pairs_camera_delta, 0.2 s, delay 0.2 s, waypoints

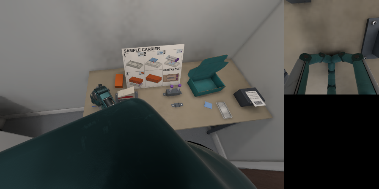R -273 79 826, 3 50 87, 89 38 -25, 0, tips 0 -7 136, 8 4 137, -7 4 137. Base. Head 64 60. Camera 1538, 0 -50 -87

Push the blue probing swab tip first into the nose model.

position x=+1 y=+3 z=+3 rotation rx=+0.1 ry=+0.0 rz=+0.0 grip=+9 thumb thumb_x=+0 thumb_y=-8 thumb_z=+0 index index_x=+5 index_y=+3 index_z=-1 middle middle_x=-6 middle_y=+4 middle_z=-1 | base forward=+1 left=+0 turn_left=+0.0 | head pan=-0.6 tilt=+0.0
